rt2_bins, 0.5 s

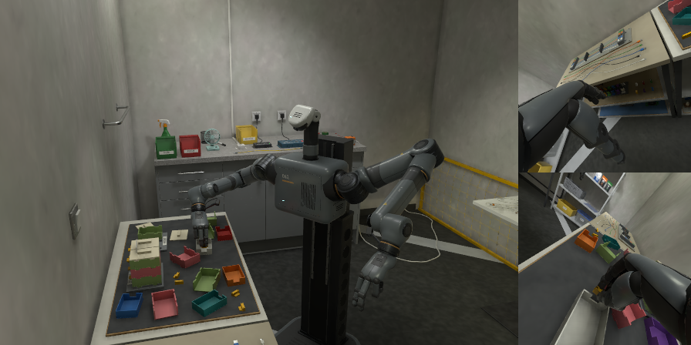R 393 -305 888, 11 13 -99, 64 75 17, 2, tips 16 38 124, 24 57 124, 6 55 124, -14 43 56. L 421 467 975, 0 0 -100, -100 9 0, 96, tips 17 13 122, 29 -106 123, 6 -107 125, -13 -40 67. Base. Camera 1412 898 1681, -72 -63 -29, -65 76 -1

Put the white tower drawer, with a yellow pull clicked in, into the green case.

0 127 126 123 127 125 145 255 128 128 128 128 128 128 128 128 128 128 128 128 128 128 128 128 128 128 0 128 128 128 128 128 128 128 128 128 128 128 128 128 128 128
